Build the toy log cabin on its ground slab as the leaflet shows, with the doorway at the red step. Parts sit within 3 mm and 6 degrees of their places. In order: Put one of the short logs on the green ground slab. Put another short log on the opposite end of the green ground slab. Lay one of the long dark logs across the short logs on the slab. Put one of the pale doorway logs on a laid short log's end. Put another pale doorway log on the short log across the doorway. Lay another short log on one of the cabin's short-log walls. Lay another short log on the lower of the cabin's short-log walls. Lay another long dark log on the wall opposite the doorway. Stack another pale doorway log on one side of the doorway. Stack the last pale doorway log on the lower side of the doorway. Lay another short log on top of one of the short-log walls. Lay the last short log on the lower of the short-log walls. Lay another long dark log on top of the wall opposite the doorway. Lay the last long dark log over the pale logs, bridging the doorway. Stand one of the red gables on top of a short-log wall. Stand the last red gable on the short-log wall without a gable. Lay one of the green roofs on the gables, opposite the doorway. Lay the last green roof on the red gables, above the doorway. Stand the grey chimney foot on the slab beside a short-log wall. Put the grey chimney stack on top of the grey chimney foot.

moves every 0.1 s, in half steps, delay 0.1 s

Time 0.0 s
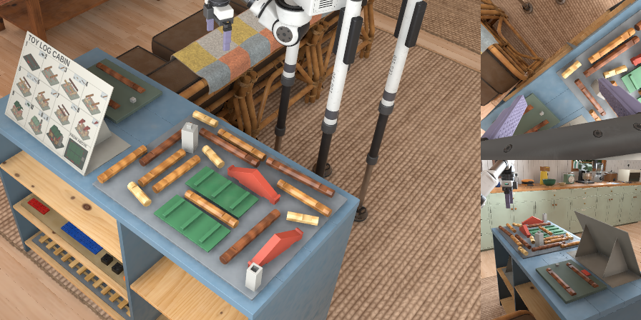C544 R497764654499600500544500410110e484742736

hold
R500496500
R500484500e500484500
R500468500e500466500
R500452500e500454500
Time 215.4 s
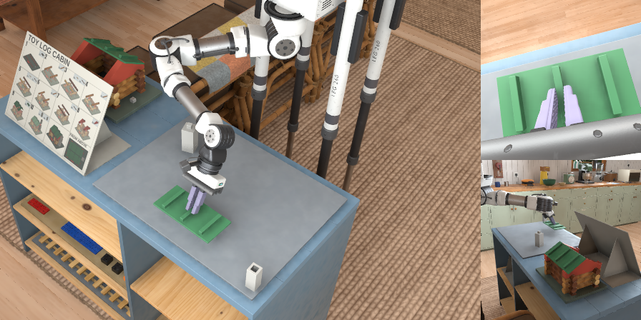C544 R483822528468587461423500564011e459763630

R500498500
hold
hold
R496494522502500498500
R492488545
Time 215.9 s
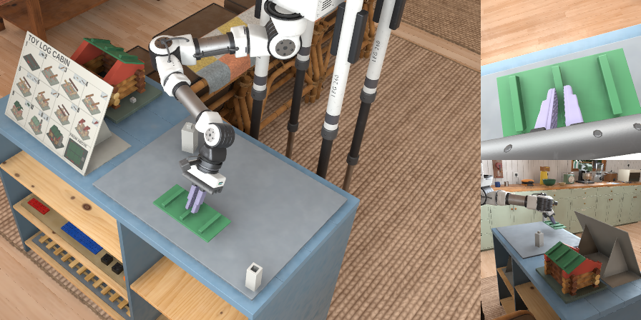C544 R483822528468587461423500564011e459763630

R483478574505500497500
R479472594505500495500
R473470605507500493500
R471470607507500493500
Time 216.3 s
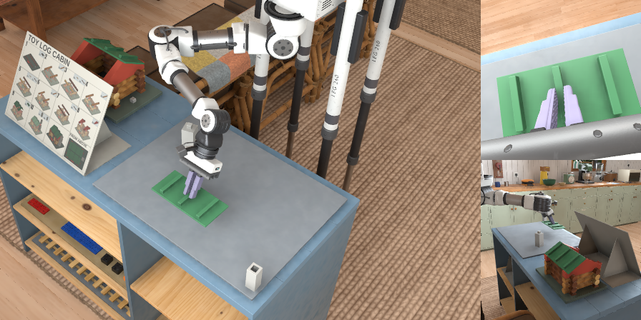C544 R480818541470588464423500564011e457760643

R467470606507500495500
R465468606507500495500
R463468605509500494500
R462468603509500494500
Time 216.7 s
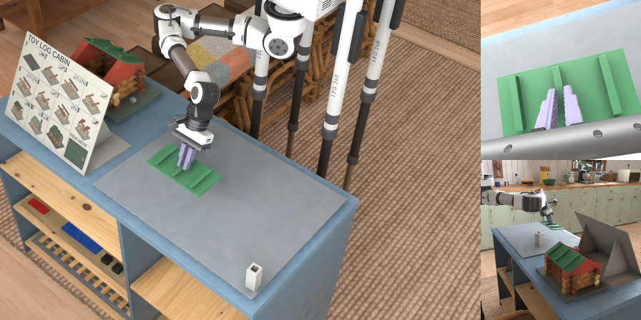C544 R474812563474591468423500564011e459755667

R458468602509500494500
R454468602507500495500
R450466599507500495500
R449466597507500493500
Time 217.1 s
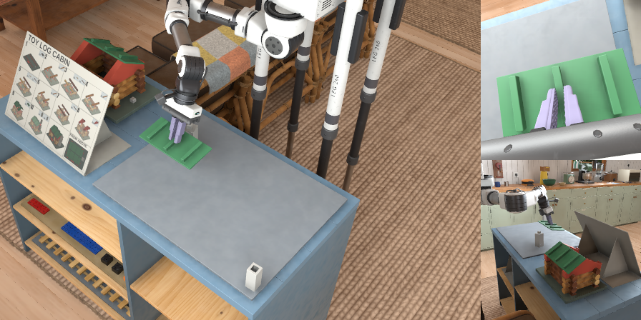C544 R466806585478594473423500564011e468751690

R445466596509500494500
R443468594509500494500
R441468591507500495500
R439468591507500495500
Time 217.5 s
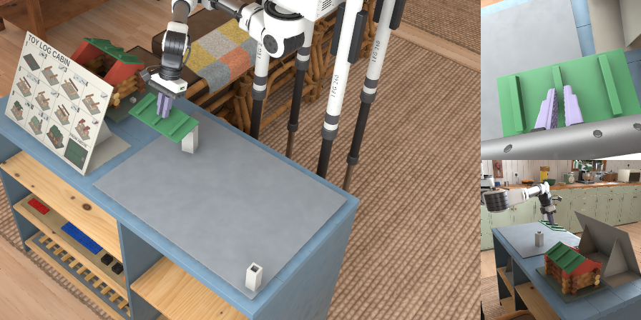C544 R455799605482596479423500564011e480747707

R435466590507500495500
R434466588509500494500
R432466586509500494500
R431468583507500495500
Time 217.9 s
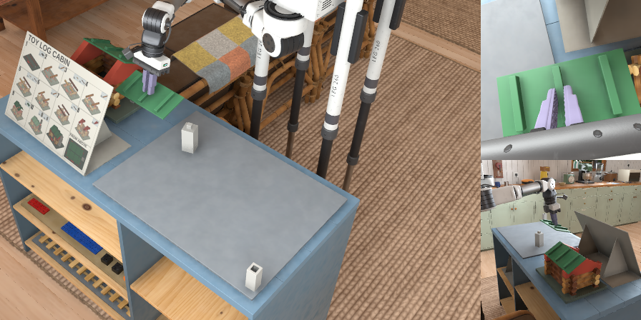C544 R442792624487598483423500564011e488745715

R427474583507500495500
R423480582509500495500
R421488580509500494500
R419492577509500495500
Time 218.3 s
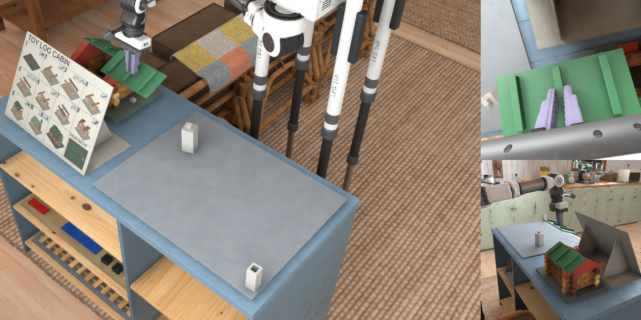C544 R428786641491599489423500564011e491742717

R416496577507500495500
R414496576509500495500
R412496572509500495500
R413496570509500495500
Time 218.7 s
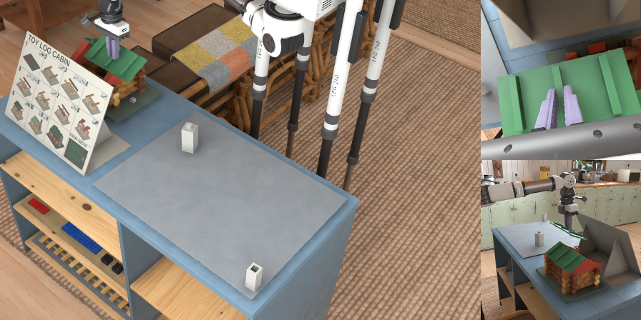C544 R411785658496600494423501564011e487741713

R418502563507500495500
R428510552507500497500
R449532534506500499500
R471554517
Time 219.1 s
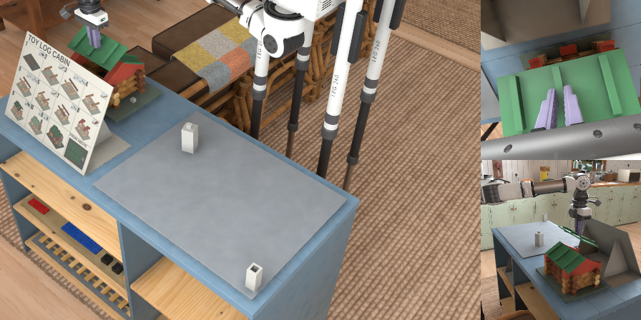C544 R394785672500600499423501564011e477741703

R489564506
R496556501
R500534500
hold
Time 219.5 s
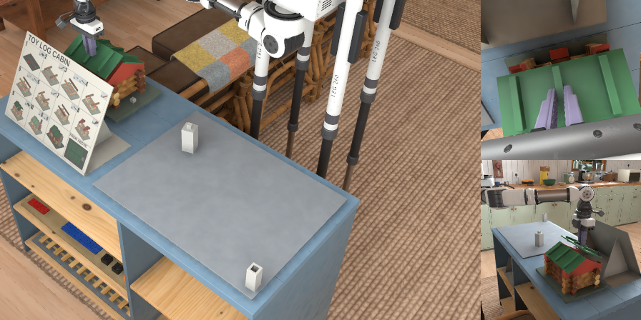C544 R391796674500600500423500564011e477746703

hold
hold
R498504500504498503500
R498510502505496505500
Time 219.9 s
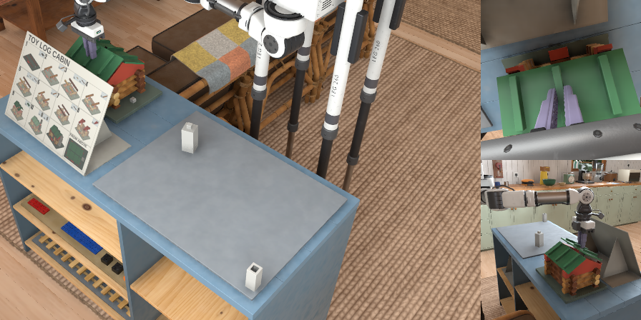C544 R391797674500600500423500564011e477746703

R498512502503496505500
R500512502
R503508496
R505504495
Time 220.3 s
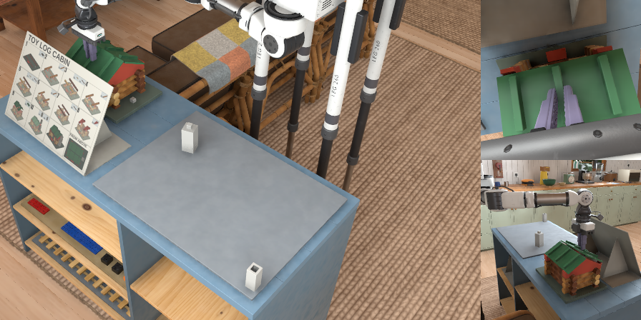C544 R391800674497600502421496562011e477747704

R503504496498502498500
R500506500497504495500
R498508502497504495500
R498508502498502498500
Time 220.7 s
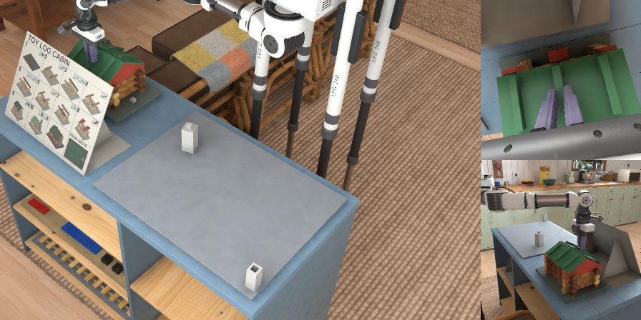C544 R391801674499600501422499563011e477748704

hold
hold
R500502502500500498500
hold
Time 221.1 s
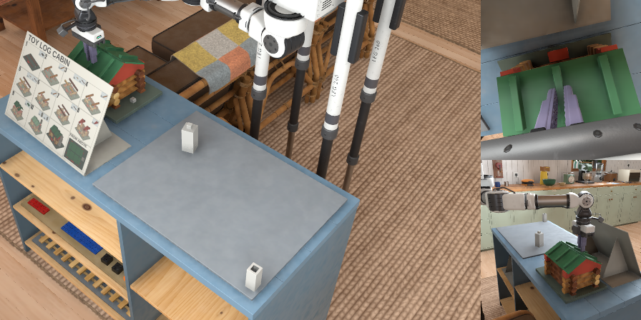C544 R391802674500600501423499564011e477748703

R502502502500500498500
R502504502500500498512
hold
hold
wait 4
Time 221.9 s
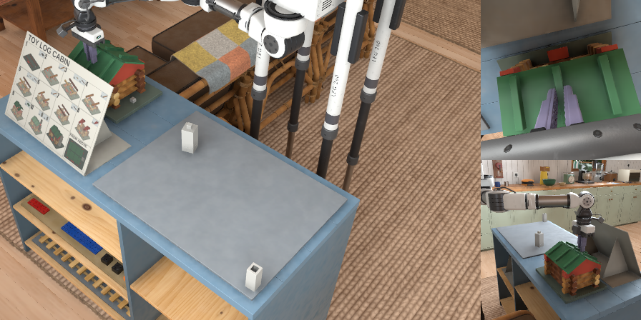C544 R391802674501600501423500564011e476748703

hold
R500502500
hold
R500498500
R500480500
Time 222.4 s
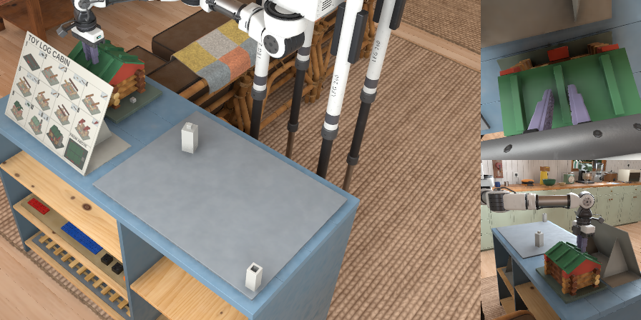C544 R391802674501600501423500564023e476748703

R500460498
R509444495
R522442488502498500531
R549458478502494498500
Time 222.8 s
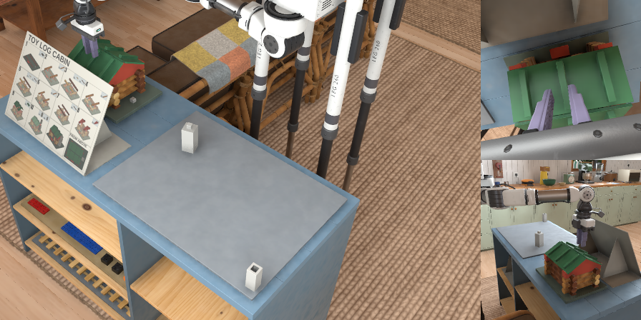C544 R392794674501600501423500564023e476745703

R573480464502492498500e530492536
R591494453503490496500
R597500446503490496500
R596504442503490496500
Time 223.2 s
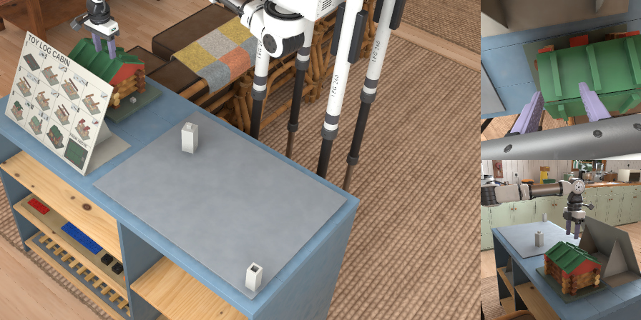C544 R408790665502600504419500559054e482742709

R594508439505490497500
R592514437505490497500
R591520433503488496500
R589524432503488494500
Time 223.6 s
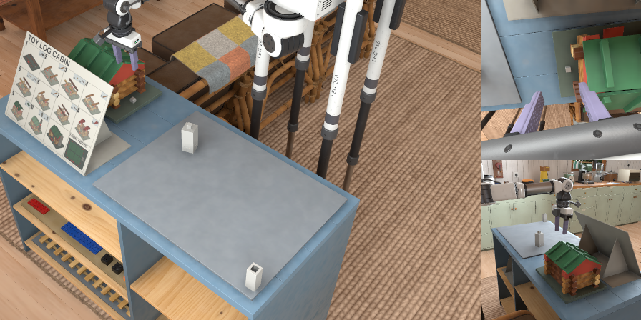C544 R426792653503600507415499553054e487740713

R587524432503490494500
R585524430503490496500
R586524428503490496500
R584524427505488497500e469508470
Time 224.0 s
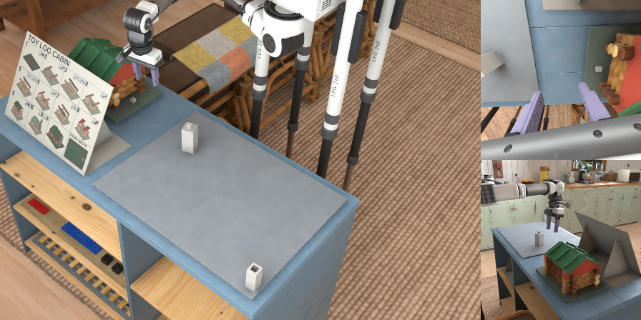C544 R444797638505599510411500546054e486741712

R582524427505490497500
R582524427505490497500
R582522427503490496500
R581522429502488498500
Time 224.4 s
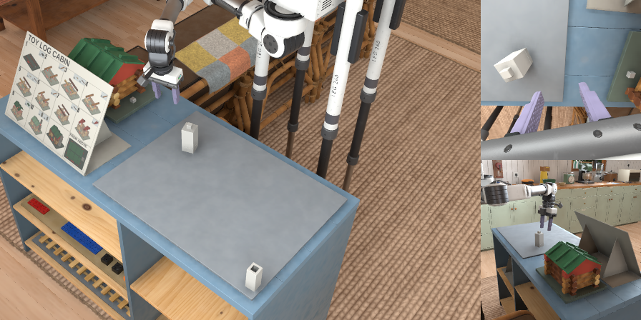C544 R460802623506599514408500539054e478741704

R577522432504490499500
R563518444504492499500
R544516459502494498500
R524510480
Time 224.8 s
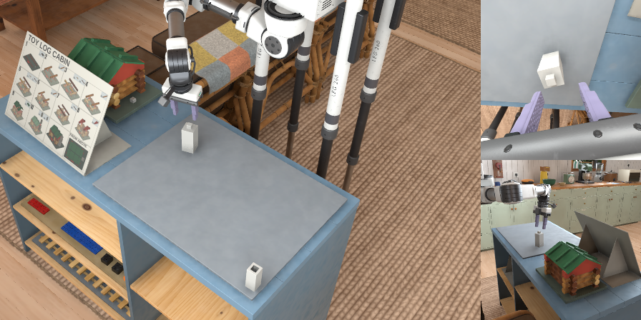C544 R475806609505598517406499533054e469741691

hold
hold
hold
hold
R500516500
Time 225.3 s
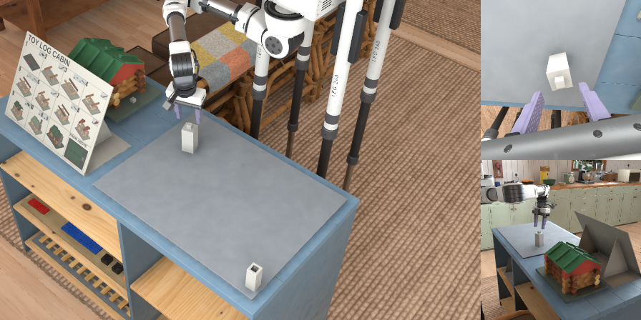C544 R477807608505598517405500532054e468742688

R502534500500502500500
R502550500e494534497
R500554500e494536497
R500546500e496526499
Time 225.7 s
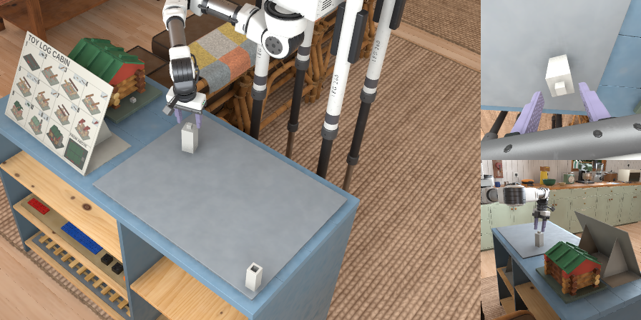C544 R477813608506598517406500533054e467745688

R500532500
R502516500
hold
hold
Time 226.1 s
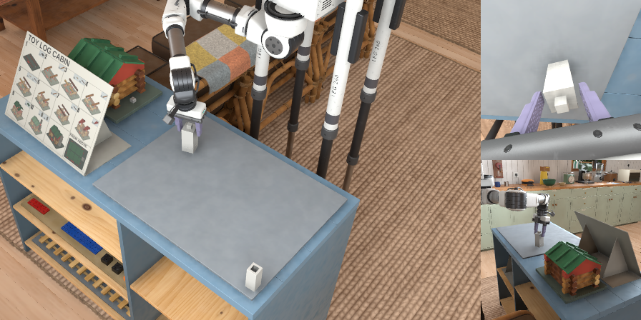C544 R477820608506598517406500533054e466749687

R500500500500500500460
R500500500500500500460
R500500500500500500460
hold
R500500500500500500460
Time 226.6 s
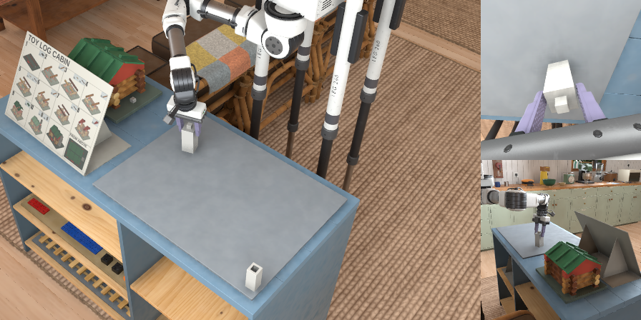C544 R477820608505598517406500533040e466749687

hold
R500498500
R500488500
R500474500
R498460500
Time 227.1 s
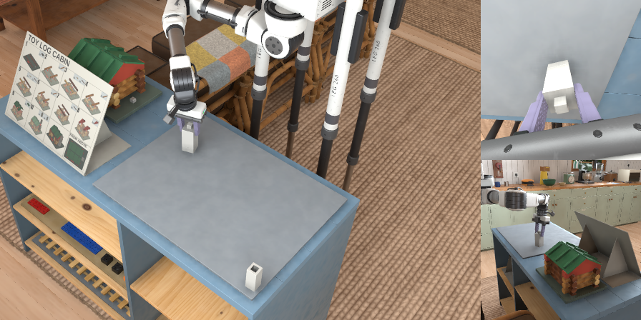C544 R477819608506598517406500533039e466749687

R500450500
R500456500
R500470500
hold
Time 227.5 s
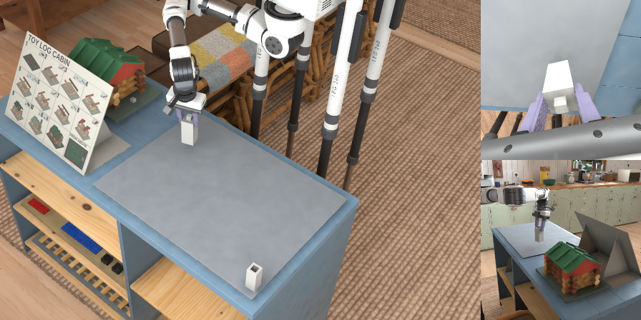C544 R477810608505598516406500533039e467743688

R498496500
hold
hold
R485488516500490498500
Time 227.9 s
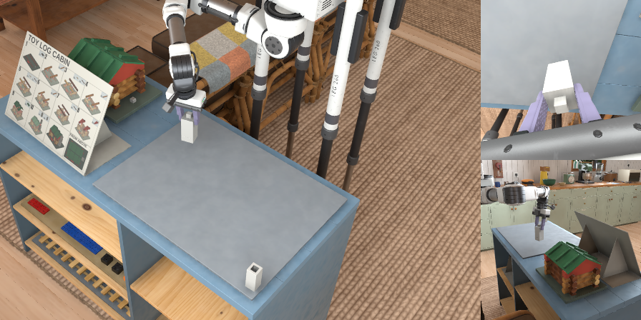C544 R477809608506598517406500533039e467743688

R468476533500478498500
R446462553501464496500
R432454565503454496500
R424448574505448495500e544452550
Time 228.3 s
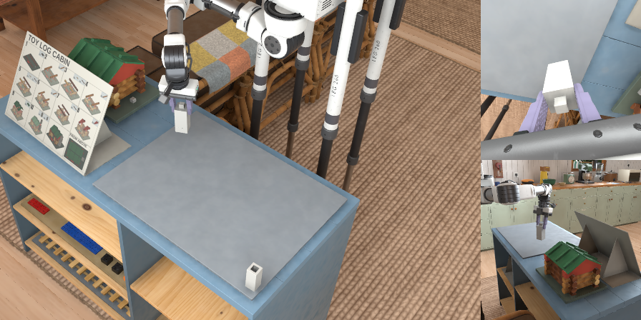C544 R469803616505598518401502515039e471741694

R422446576505446497500e545450544
R422444576505446497500e542464540
R422446574505446497500e538476537
R422448576507446497500e542454528
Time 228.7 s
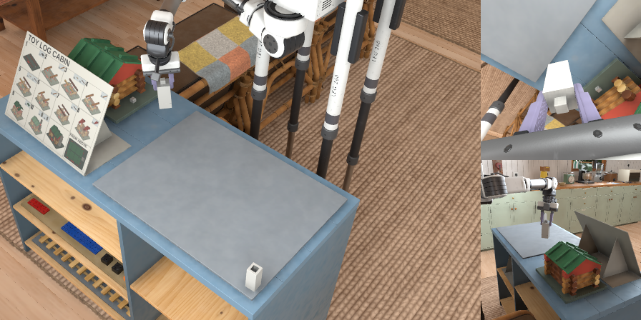C544 R453792632500597522403505478039e480734704

R420446573506446499500e540456525
R420446573506444501500e536472525
R422448572506446501500
R430458565506452501500
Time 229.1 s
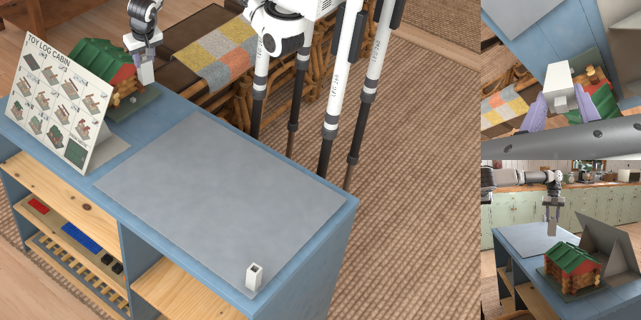C544 R437781647492597525419508443039e488727709

R442472555506460501500
R461508536504472501500
R480544519502486500500
R493582507
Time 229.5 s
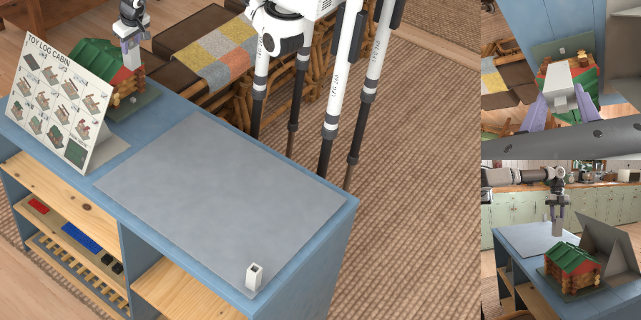C544 R427778657486596525435510425039e492727713

R498606502500498500500
R500616498
R500612498
R502592498
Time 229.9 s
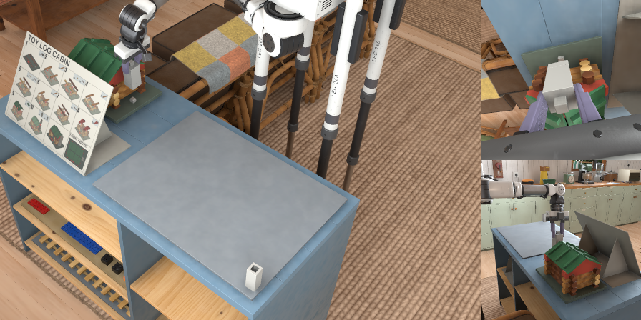C544 R426800658486596526436511424039e490736715

R502568500
R500534500
hold
R500500500
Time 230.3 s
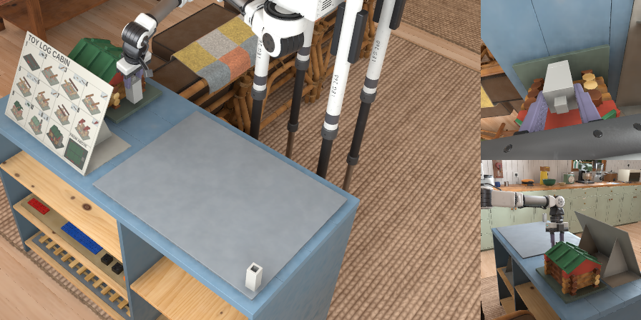C544 R426812658485596525436510424039e488743715

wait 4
R500498502
hold
hold
hold
R493506505
R488512512
R488514510
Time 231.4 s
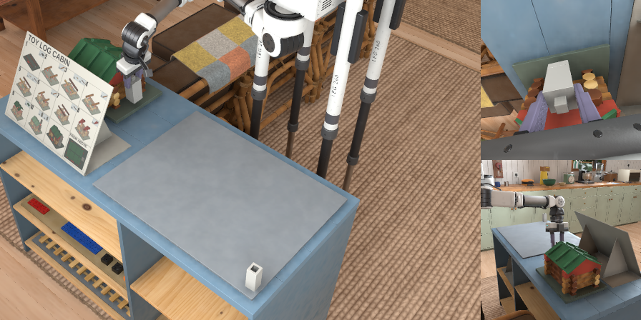C544 R426812659485596526436511424039e489743715

R495512503
R495506505e500514502
R494502509e503512505
R500502510e505504505
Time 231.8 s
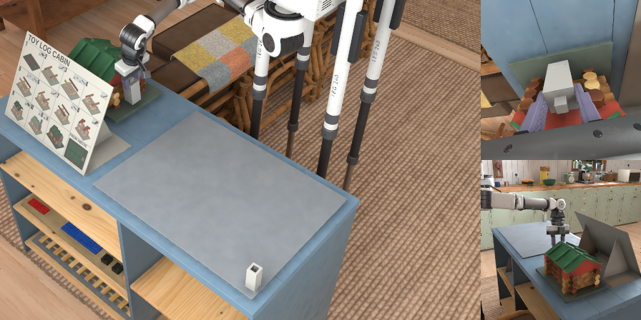C544 R424815660485596526436511424039e488745715

R507502505
R505502505496500501500
R501504504490500498500
R499504508484500497500
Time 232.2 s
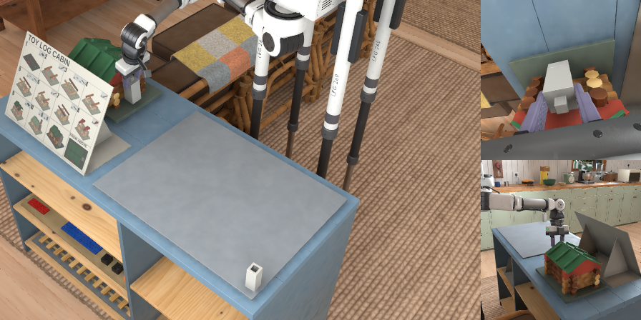C544 R424815662485596524436509424039e490746717

R497504508482500497500
R497504506484500497500
R500504502490500498500
R500504500
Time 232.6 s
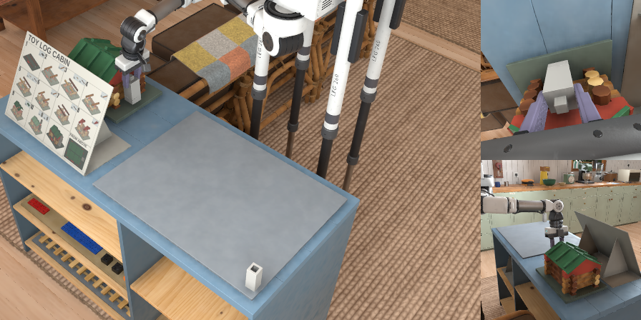C544 R424816663487598513436502423039e494750720

hold
hold
hold
R500504498
R500508498
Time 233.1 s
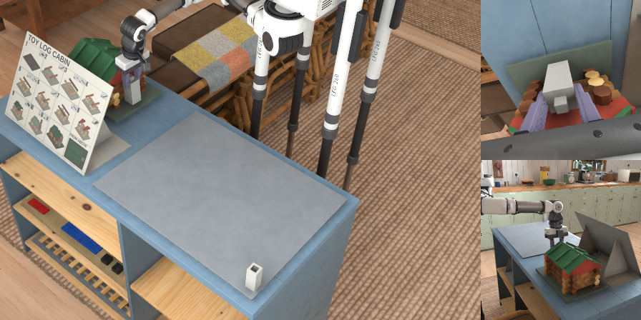C544 R424816664487598512436501423039e495750721

R500508498
R500508498498500500513
hold
hold
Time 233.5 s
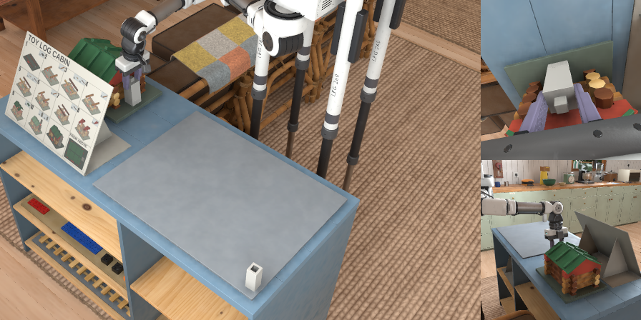C544 R424818664487598512436501423039e495751721

hold
hold
hold
R500496502
R500476502
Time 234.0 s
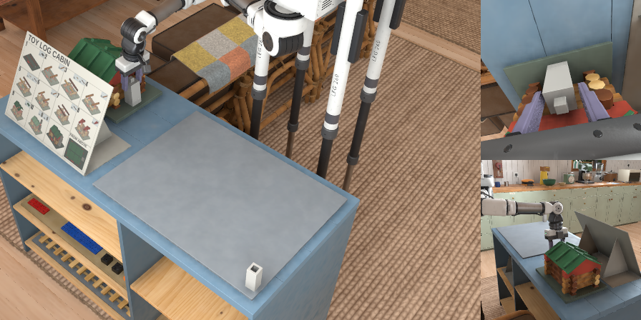C544 R424818663487598511436501423052e495751721

R500452502
R500420500
R500402498500500500491
R503404494
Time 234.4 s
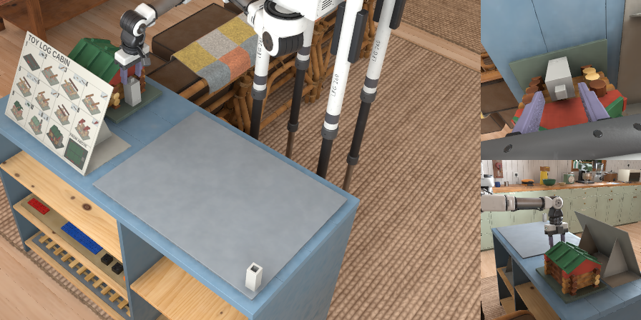C544 R424809663487598511436500423052e495746721

R509424485
R523454461
R538482436498500498500
R548502413
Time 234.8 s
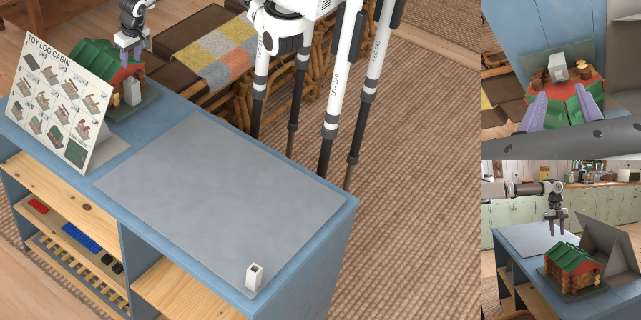C544 R426793659487598511436500423043e496738719

R554510402498498498500e459504466
R559512397498498498500
R561512397
R558510399498500498500
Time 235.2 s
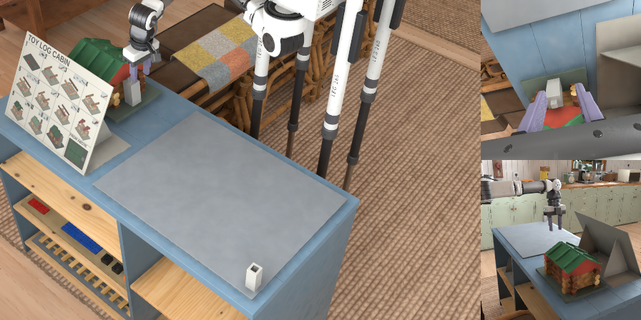C544 R437794640488599510437500422043e488737713

R558510399499498496500
R558510399499498496500
R558512399
R558512399496500497500
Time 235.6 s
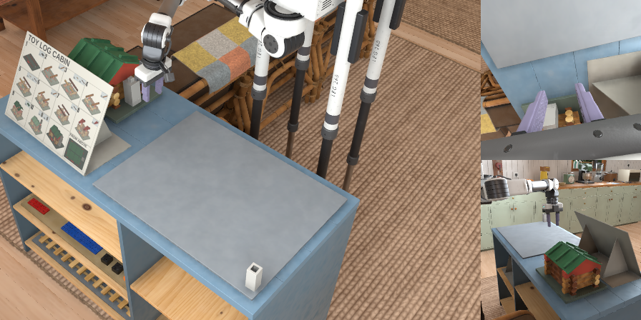C544 R448796618489599509437500422043e477736701

R559510397496498497500
R559510397497498495500
R556510398
R556510398
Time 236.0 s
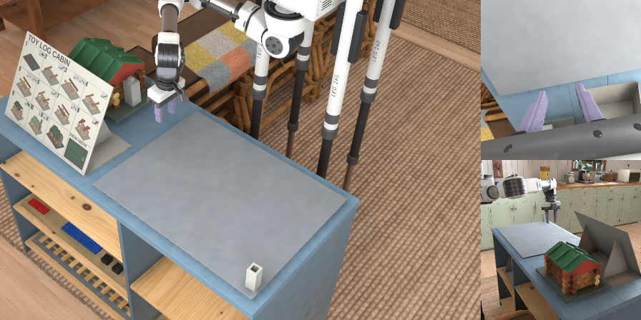C544 R460798597491599507438500421043e466736683

R558510399498498498500
R558510399
R558512399496498497500
R558510399e491514387
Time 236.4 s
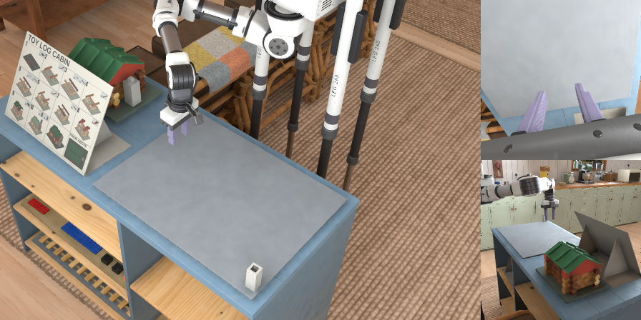C544 R472801575493600506439501421043e460736661

R558510399498498498500
R558510399498498498500
R559510397496500497500
R560512399496500497500
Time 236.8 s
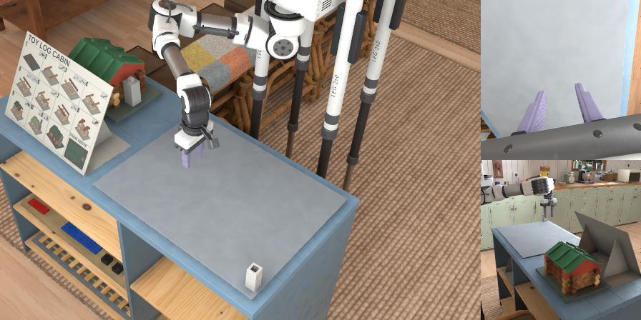C544 R484803554494600505440501420043e459738637

R560512399
R558510399498498498500
R558510399498498498500
R558510399496498497500
